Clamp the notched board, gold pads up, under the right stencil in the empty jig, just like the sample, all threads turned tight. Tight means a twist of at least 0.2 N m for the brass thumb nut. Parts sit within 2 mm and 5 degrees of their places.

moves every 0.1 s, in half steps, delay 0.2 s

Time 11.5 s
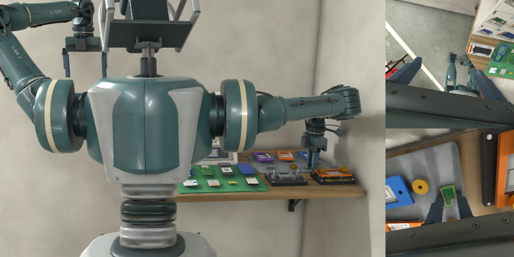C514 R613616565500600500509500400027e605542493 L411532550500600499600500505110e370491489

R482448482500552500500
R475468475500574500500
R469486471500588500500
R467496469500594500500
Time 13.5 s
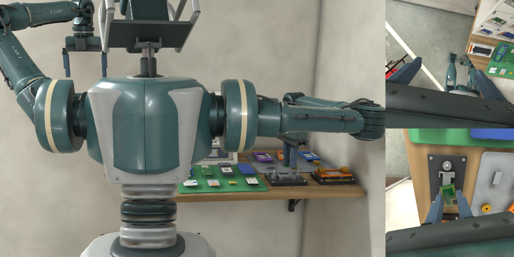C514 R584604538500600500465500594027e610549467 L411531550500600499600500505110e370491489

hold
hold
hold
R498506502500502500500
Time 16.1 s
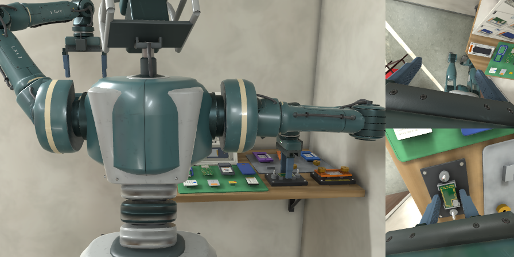C514 R581612536500600500491500600040e610549467 L411532550500600499600500505110e370491489

R500466510500494502500
R505464524500484500500
R511474550500468500500
R518488572498452500500
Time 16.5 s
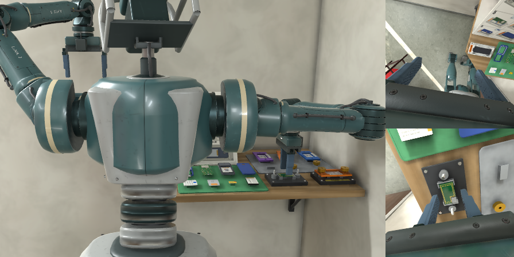C514 R581609536500600500491500600045e610549467 L411532550500600499600500505110e370491489

R522496589500442500500
R523500597500436500500
R523500599500434500500
R525500599502432500500e468470587
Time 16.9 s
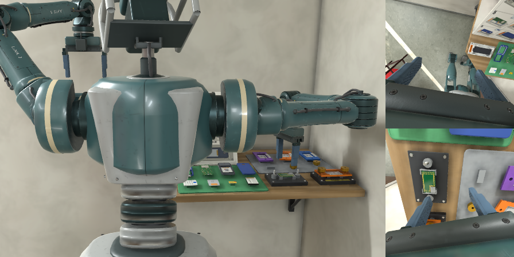C514 R585604551500600500459500591076e608543480 L411532550500600499600500505110e370491489

R525500599502432500500
R525498601502434498500
R525500599502436498500
R522500591502440500500
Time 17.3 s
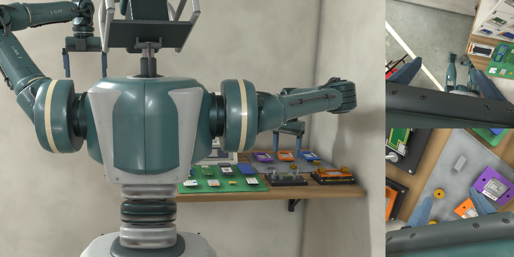C514 R590604572499600500420500560076e602537499 L411532550500600499600500505110e370491489

R518500576500448500500
R513500556500462498500
R509500532502478498500
R506502514502490500500
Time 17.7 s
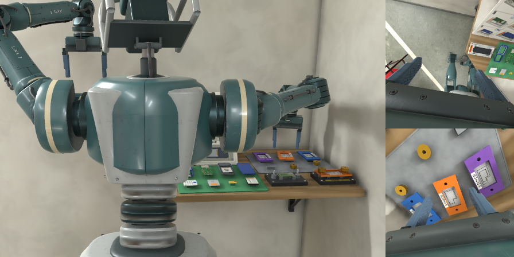C514 R594604589499600500403499525076e590538517 L411532550500600499600500505110e370491489

hold
hold
hold
R500504500500502500492
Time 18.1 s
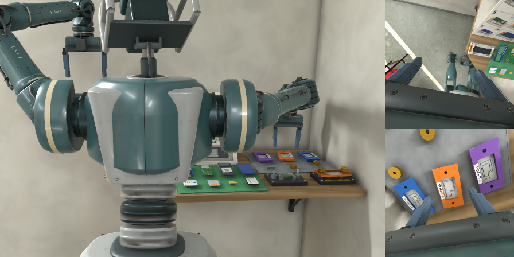C514 R596604595500600500401500510076e585540522 L411532550500600499600500505110e370491489

R500512500
R500530502
R500544502
R500546500
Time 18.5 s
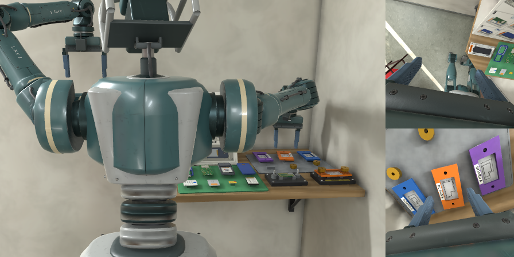C514 R596605595500600500401500511068e585540522 L411532550500600499600500505110e370491489

R500536500
R500522500
R500510500
hold
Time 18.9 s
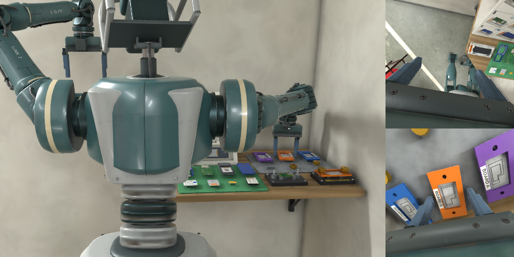C514 R596615596500600500401500511068e584544523 L411532550500600499600500505110e370491489

R500500500
R500500500500500500482
hold
hold
hold
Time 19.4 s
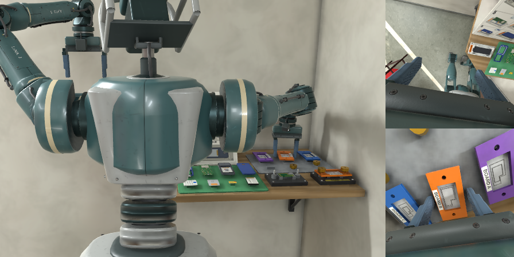C514 R596615596500600500401500511067e584545523 L411532550500600499600500505110e370491489

hold
hold
R500500500500500500491
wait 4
R500490498500502500500
R500474494500504500500
R495454478500516500500
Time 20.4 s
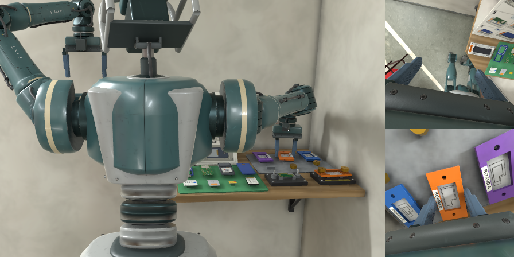C514 R596615596500600500401500511055e584545523 L411532550500600499600500505110e370491489

R489442454500530500500
R484452424500548500500e562458422
R478472405500560500500e564474410
R475490395498568500500
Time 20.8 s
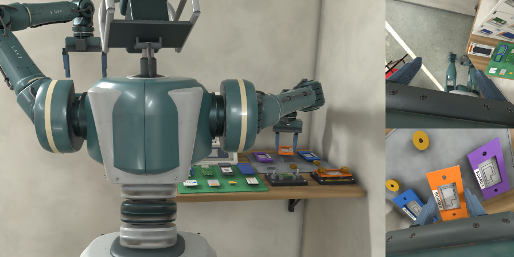C514 R595608592500600500402500520055e590539516 L411532550500600499600500505110e370491489

R473498391498572500500
R473502391498572502500
R475502391500572502500
R475502393498570500500
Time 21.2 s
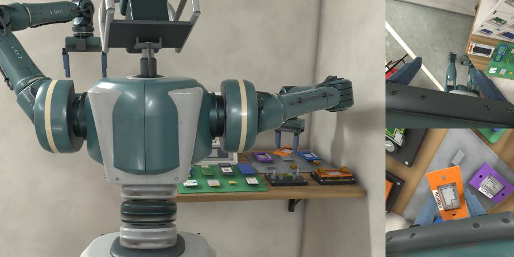C514 R589603570501600501424500565055e603537496 L411532550500600499600500505110e370491489

R475502397498568500500
R480500410498560502500
R484500426498548502500
R489500454498532500500
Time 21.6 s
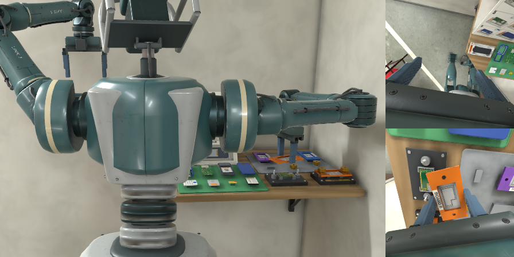C514 R584603550501600501461500592055e609545476 L411532550500600499600500505110e370491489

R493502476498516500500
R498502492500506500500
R500500498
hold
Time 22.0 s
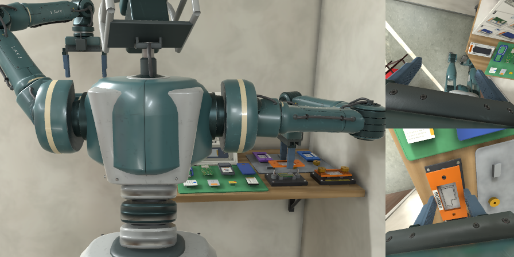C514 R581603536500600500491500600055e610549467 L411532550500600499600500505110e370491489

hold
R502502500
R502506500
R502514500
R502518500
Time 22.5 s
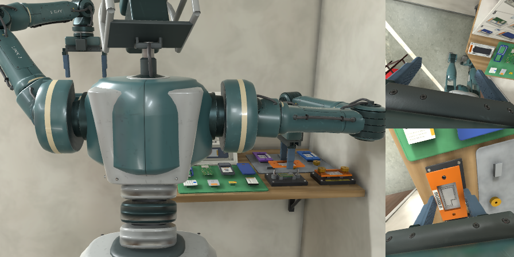C514 R581603536500600500492500600055e610549466 L411532550500600499600500505110e370491489

R502520500
R500520500
R500518500
R500516500
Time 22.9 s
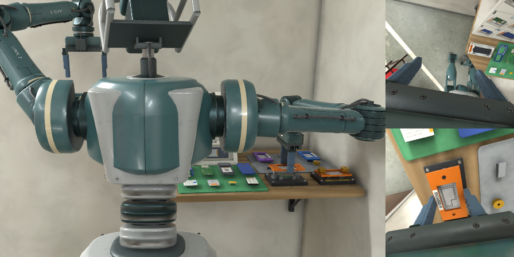C514 R581607536500600500492500600055e610549466 L411532550500600499600500505110e370491489

R500516500
R500514500
R500510500
R500506500
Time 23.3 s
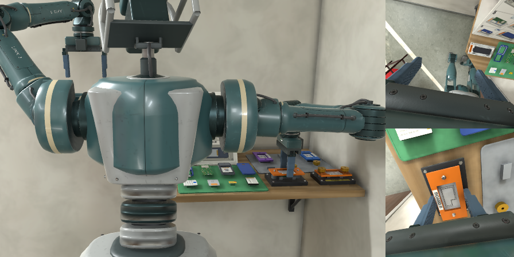C514 R582611536500600500492500600055e610549467 L411532550500600499600500505110e370491489

hold
hold
R500502500500500500513
hold
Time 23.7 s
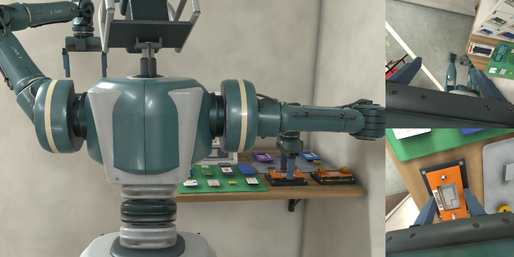C514 R582612536500600500492500600055e610549467 L411532550500600499600500505110e370491489

R500500500
hold
R498498500
R500488500
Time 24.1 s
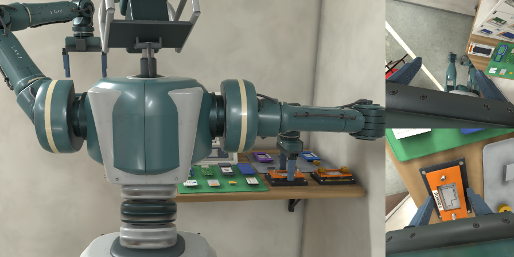C514 R582612536500600500492500600068e610549467 L411532550500600499600500505110e370491489

R500476500500498500479
R500466498500490500500
R500462500500476500500
R500474500500452500500
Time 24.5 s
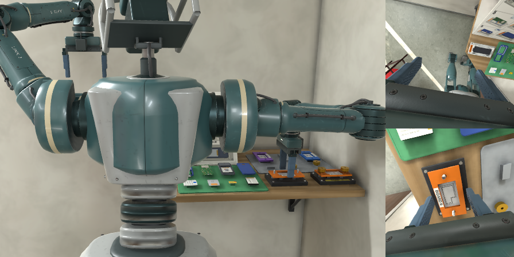C514 R581609536500600500490500600062e610549466 L411532550500600499600500505110e370491489

R500488500498428500500
R500498500498412500500
R500500500500404500500e498506500
R500500500500402500500
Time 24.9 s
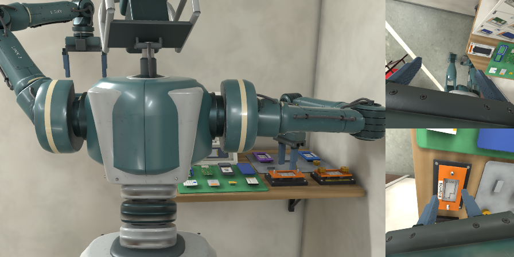C514 R581604536500600500452500587047e610549466 L411532550500600499600500505110e370491489

R502500502500402500500
R506500506500402500500
R512500514500402500500
R533500535500400500500
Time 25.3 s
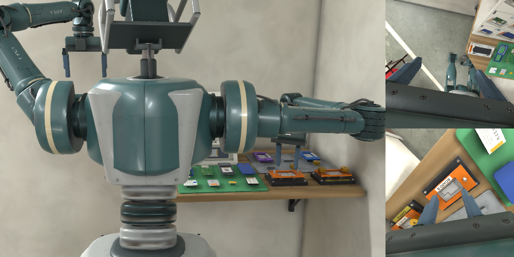C514 R582604536500600500409500542047e610549467 L411532550500600499600500505110e370492489

R553500555500400500500
R568500570500402500500
R574500578502402500500e494474558
R578500582502402500500e488466566 Le496494500
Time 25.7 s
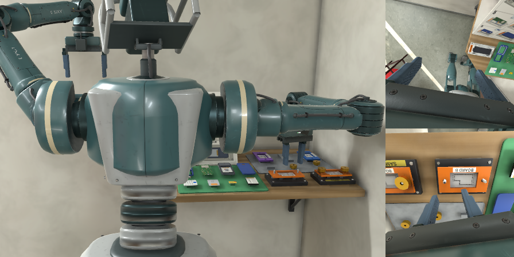C514 R588604543500600499404500471047e610547471 L411532550500600499600500505110e370492489

R580500582500402498500e482468574
R580498582502402498500e476474581
R576500578500406500500
R568498570502424500500
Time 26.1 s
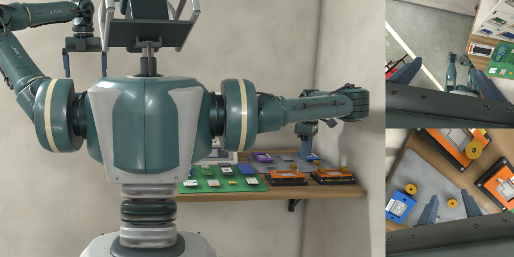C514 R607604562500600499455499411047e607541485 L411532550500600499600500505110e370491489

R551500557502444500500
R533500535502466498500
R518500518500484498500
R508500508
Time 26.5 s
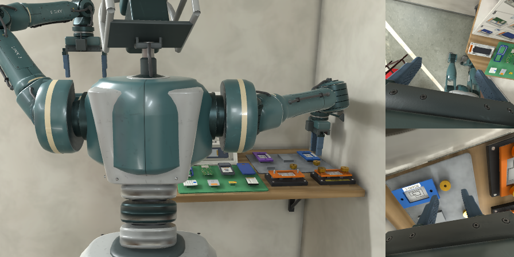C514 R620604575499600500504500400047e600539502 L411532550500600499600500505110e370491489

hold
hold
hold
R494500496500500500488
R486504492
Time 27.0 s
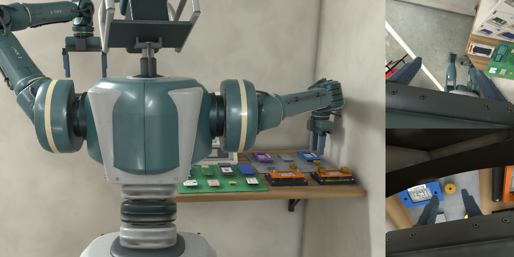C514 R621604577500600500508500400047e598539506 L411532550500600499600500505110e370491489

R478514491
R476524489
R482534490
R492538496
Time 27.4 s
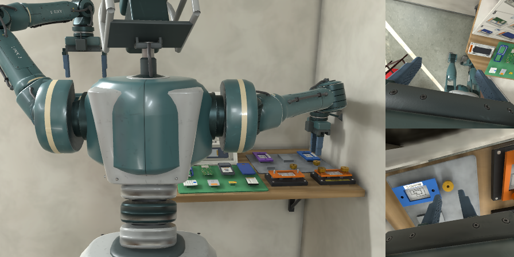C514 R619605575500600500508500400035e599539504 L411532550500600499600500505110e370491489

R496536500
R498530500
R500520500
R502510500
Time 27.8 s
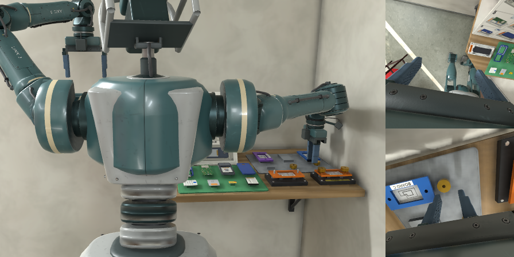C514 R616613574500600500508500400035e600541503 L411532550500600499600500505110e370491489

R506504500
R510502500
R514500502
R518500502
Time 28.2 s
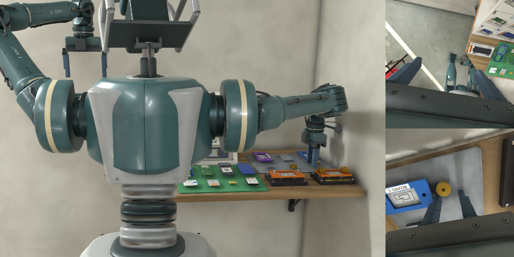C514 R616616574500600500508500400035e600542503 L411532550500600499600500505110e370491489

R518500502
R518500500
R514500500
R508500500
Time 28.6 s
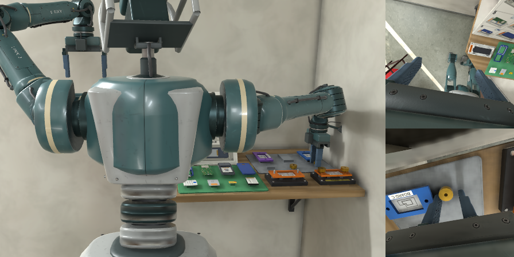C514 R620616574500600500508500400035e599543505 L411532550500600499600500505110e370491489

hold
hold
hold
R500500504502500500495
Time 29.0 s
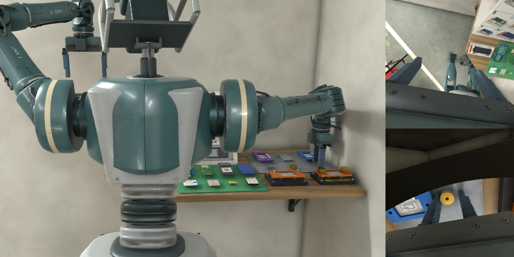C514 R622616574500600500508500400035e599543505 L411532550500600499600500505110e370491489

R502500506502500500484
R502500504500500500500
hold
hold
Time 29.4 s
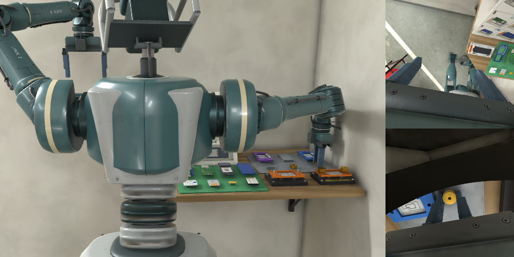C514 R622616575500600500508500400025e599543506 L411532550500600499600500505110e370491489

hold
R500500500500500500490
hold
hold
R500488500
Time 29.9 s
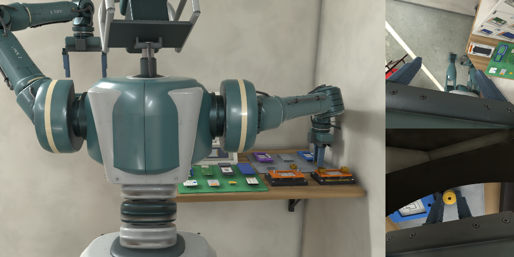C514 R622616575500600500508500400024e598543506 L411532550500600499600500505110e370491489

R498472496500498500500
R490450484500486500500
R477434469500470500500e525470451
R459442447500446500500
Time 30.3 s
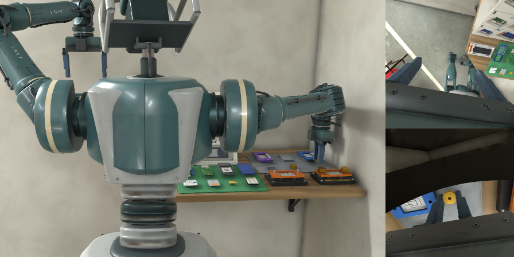C514 R622612574500600500510500400024e599542505 L411532550500600499600500505110e370491489

R442462425500426500500
R434484414500416500500
R432496412498410500500
R430500412498410500500
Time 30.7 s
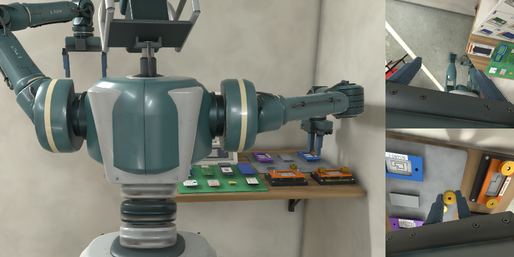C514 R612601562500600501551501414024e606539490 L411532550500600499600500505110e370491489

R432502414498412500500
R440502424498424500500
R452502437498438500500
R469502459498458502500
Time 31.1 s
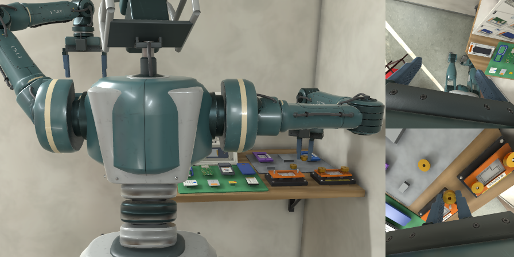C514 R597601544501600501593500462024e610546471 L411532550500600499600500505110e370491489

R483500480498478502500e498514488
R494500492
hold
hold
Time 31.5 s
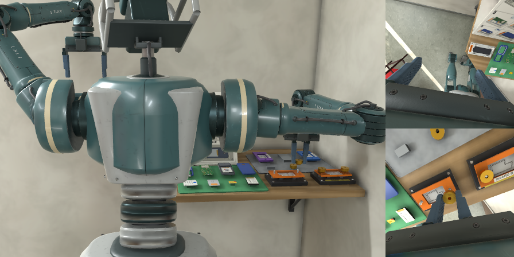C514 R591601537500600500599500488024e610550464 L411532550500600499600500505110e370491489

hold
R500504500
R500508500
R500514500
R500520500
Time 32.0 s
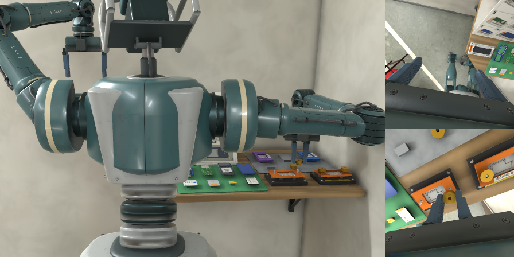C514 R591601536500600500599500488024e610551464 L411532550500600499600500505110e370491489

R500520500
R500516500
R500514500
R500512500
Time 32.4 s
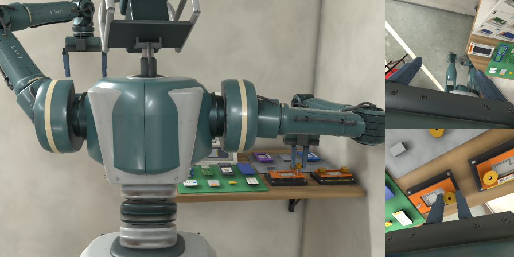C514 R591605536500600500599500487024e610551464 L411532550500600499600500505110e370491489

R500508500
R500504500
hold
hold
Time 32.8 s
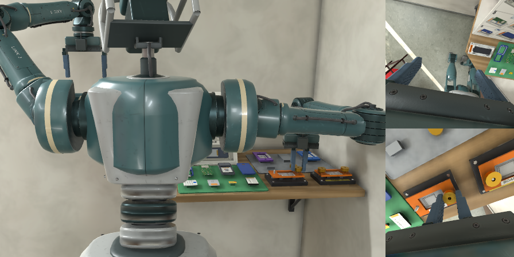C514 R591608536500600500599500487024e610551464 L411532550500600499600500505110e370491489

R500502502500546500500
R500502502500592500500
R500502500502612500500
R500502500502614500500
R502502500500614500500e498506500
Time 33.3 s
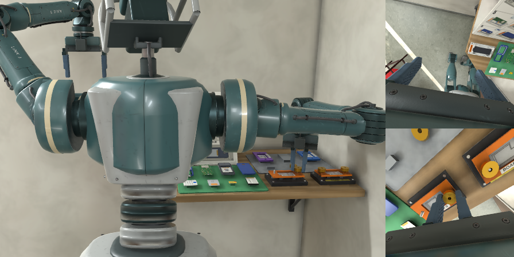C514 R591608536500600500590500456024e610550464 L411532550500600499600500505110e370491489

R502502500500612500500
R502502500500614500500
R502502500500614500500
R502502500500614500500
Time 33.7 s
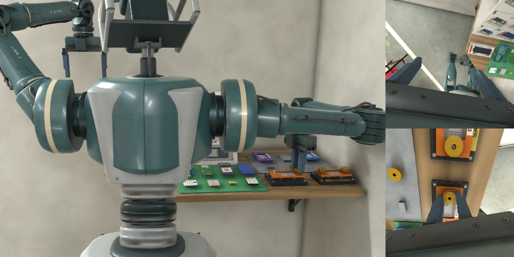C514 R591608536500600500528500404024e610551464 L411532550500600499600500505110e370491489

R502502498500614500500e498506500
R502502498500614500500
R502502498502614500500
R502502498502614500500
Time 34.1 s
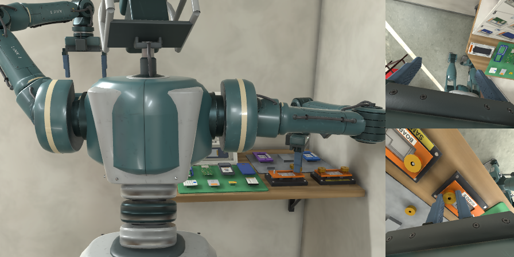C514 R591608537500600500457500410024e610550464 L411532550500600499600500505110e370491489

R502502496500614500500
R500502496500614500500
R500502496500614500500e498508498
R500502496500614502500
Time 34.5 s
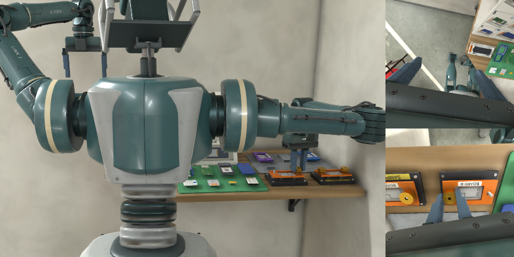C514 R591608537500600500404500472024e610550464 L411532550500600499600500505110e370491489

R500502496500612502500
R498502496500612502500
R498502496500614502500
R498502496500614502500
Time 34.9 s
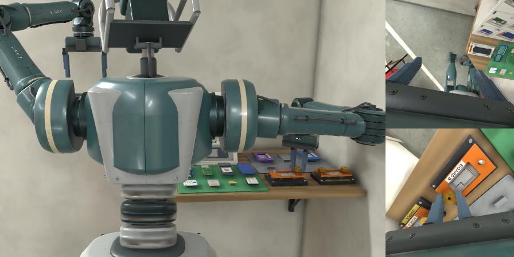C514 R592608537500600501415500553024e610551464 L411532550500600499600500505110e370491489

R498502498500614502500e498506500
R498502498500614502500
R498502498500614502500
R498502498500614502500
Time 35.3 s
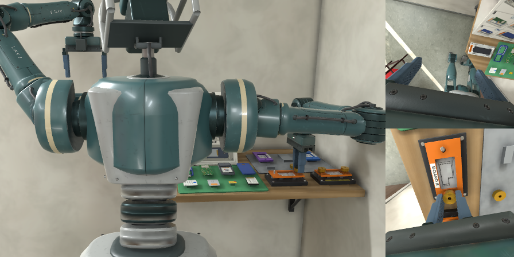C514 R592608536501600500482500598024e610551464 L411532550500600499600500505110e370491489

R498502500502606502510
R498502500502566502500
R498502500500524502500
R500500500500504500500
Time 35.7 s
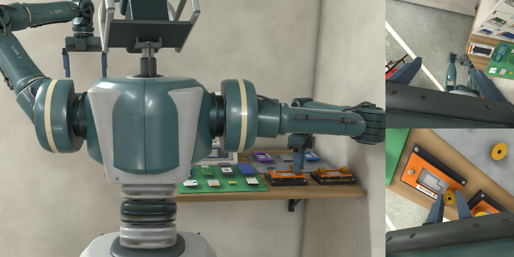C514 R592608536501600500568500574024e610550464 L411532550500600499600500505110e370491489

R500500500500492500500
R500500500500454500500e498508500
R500500500500412500500
R500500502500390500500
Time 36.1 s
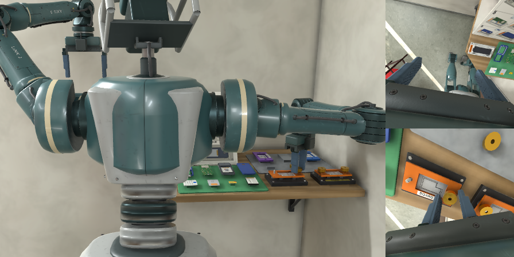C514 R591608536500600500574500567034e610550464 L411532550500600499600500505110e370491489

R500500500500386500500
R500500500500386500500
R500500500500388500500e500502496
R500500500500386500500
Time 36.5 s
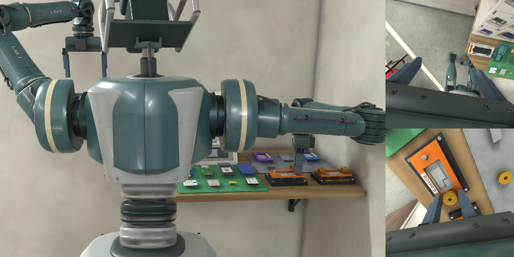C514 R591608536500600500510500599034e610551464 L411532550500600499600500505110e370491489

R500500500500386498500
R500500500500386498500
R500500502500388500500e500502498
R500500500500388500500
